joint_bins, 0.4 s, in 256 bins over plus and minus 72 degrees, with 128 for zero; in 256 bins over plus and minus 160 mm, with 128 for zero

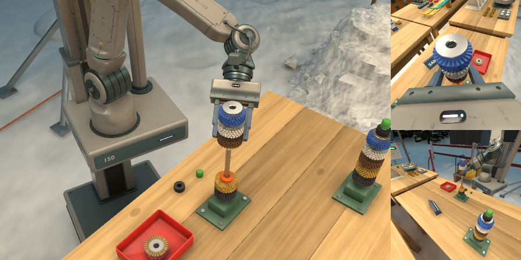R joints -18 8 21 113 -66 65 -69, 527 133 264, 64 -51 -58, -63 -78 0, 57. Torso joints 417. Camera 1070 -262 869, -65 37 -67, 49 87 0

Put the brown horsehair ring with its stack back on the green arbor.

127 130 128 131 125 127 134 121 128
